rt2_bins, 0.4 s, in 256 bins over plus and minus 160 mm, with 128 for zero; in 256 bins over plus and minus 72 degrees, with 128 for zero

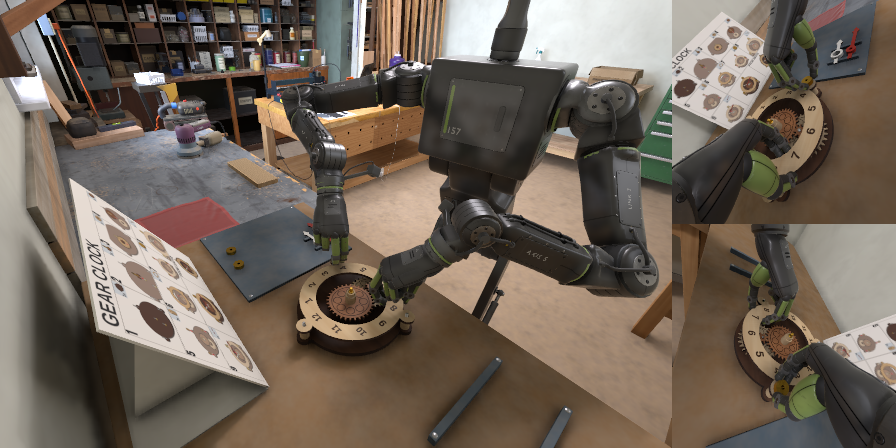R 453 -118 909, 0 0 -100, 69 72 0, 16, tips 15 32 124, 24 61 125, 6 65 125, -10 42 56, -22 42 51. L 466 46 895, 2 -1 -100, -63 78 -2, 26, tips 15 -27 124, 23 -67 125, 6 -68 125, -10 -43 56, -22 -42 51. Base. Camera 886 252 1362, -63 -55 -54, -67 75 2

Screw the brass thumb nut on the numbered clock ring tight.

0 129 129 128 128 128 59 251 128 128 128 128 128 128 128 128 128 128 128 128 128 128 128 128 128 128 128 128 128 226 128 128 128 128 128 128 128 128 128 128 128 128 128 128 128 128 128 128
